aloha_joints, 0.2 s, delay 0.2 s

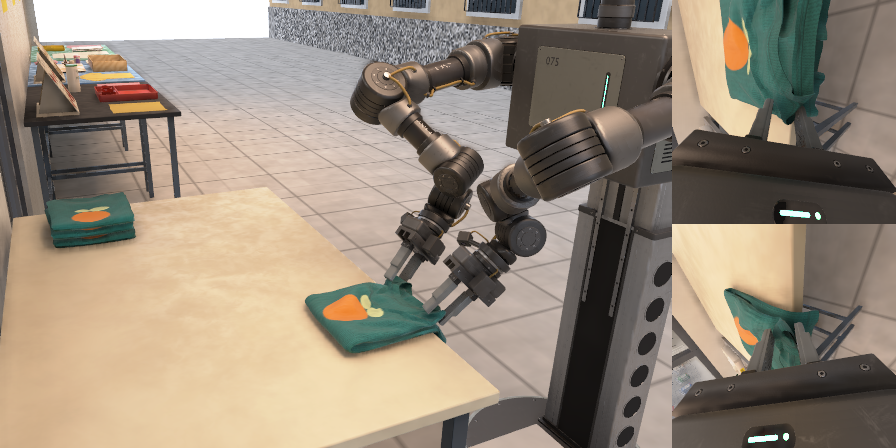R joints 85 -2 -131 118 -76 -65 118, 478 -70 32, 69 14 -71, -69 -14 -71, 30. L joints 83 7 -126 119 -65 -68 98, 483 80 33, 69 -18 -70, -68 17 -71, 30. Torso joints 749. Base. Camera 1085 867 583, -42 -83 -36, -90 44 1
[1.454, 0.131, -2.208, 2.083, -1.141, -1.193, 1.711, 0.27, 1.492, -0.029, -2.290, 2.060, -1.319, -1.137, 2.067, 0.27, 0.749, 0.000, 0.000, 0.000]

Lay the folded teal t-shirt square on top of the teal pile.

[1.451, 0.127, -2.205, 2.087, -1.165, -1.197, 1.734, 0.27, 1.491, -0.035, -2.290, 2.062, -1.335, -1.137, 2.087, 0.27, 0.749, -0.002, 0.000, 0.000]
